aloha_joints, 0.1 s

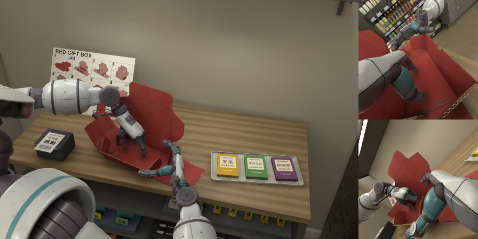R joints 38 45 -29 110 121 -17 7, 662 -85 85, 3 100 -7, 99 -3 11, 119, tips 21 -29 143, 30 145 144, 6 150 142. L joints 98 39 -81 92 101 -60 -47, 718 48 22, 0 0 -100, 1 100 0, 48, tips 21 -12 153, 21 -106 154, 9 -54 91. Torso joints 443. Base. Camera -255 -677 1057, 72 38 -59, 48 -88 2
[1.707, 0.688, -1.415, 1.606, 1.766, -1.042, -0.813, 0.40, 0.021, -0.012, 0.153, 0.021, -0.106, 0.154, 0.009, -0.054, 0.091, 0.658, 0.785, -0.513, 1.928, 2.115, -0.293, 0.115, 1.00, 0.021, -0.029, 0.143, 0.030, 0.145, 0.144, 0.006, 0.150, 0.142, 0.443, 0.000, 0.000, 0.000]

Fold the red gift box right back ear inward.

[1.704, 0.681, -1.421, 1.594, 1.763, -1.047, -0.823, 0.43, 0.021, -0.009, 0.153, 0.022, -0.107, 0.154, 0.009, -0.054, 0.090, 0.615, 0.708, -0.441, 1.888, 2.144, -0.368, -0.006, 1.00, 0.021, -0.029, 0.143, 0.030, 0.145, 0.144, -0.003, 0.150, 0.142, 0.441, 0.000, 0.000, 0.000]
